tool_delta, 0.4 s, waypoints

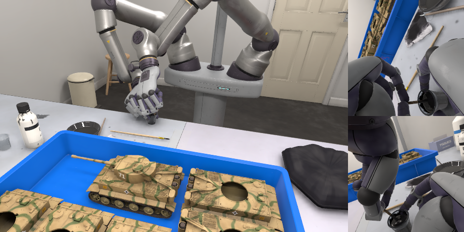R -72 387 699, 58 54 -61, -66 -13 -74, 8, tips 16 27 136, 24 71 138, 5 32 85, -11 29 75. L -39 362 676, 46 88 -8, 28 -7 96, 0, tips 18 -42 112, 23 -56 114, 5 -32 84, -11 -28 74. Camera 412, 1 48 88, 100 -3 0

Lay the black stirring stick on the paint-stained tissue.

R500500500500500500492t500503499i499497499m500500500r500500500 L478498476t500498499i500503498m500500499r500500500
